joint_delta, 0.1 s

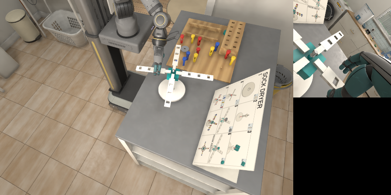R joints 52 8 23 116 -50 44 82, 382 -281 1034, -5 -2 -100, 19 -98 1, 50, tips 13 8 104, 18 71 105, 3 71 106. Torso joints 586. Base. Camera 595 -787 1717, -26 43 -87, 91 40 -7

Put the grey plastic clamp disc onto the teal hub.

R495432515471594562413517t500491500i500508500m500508500 B500500500
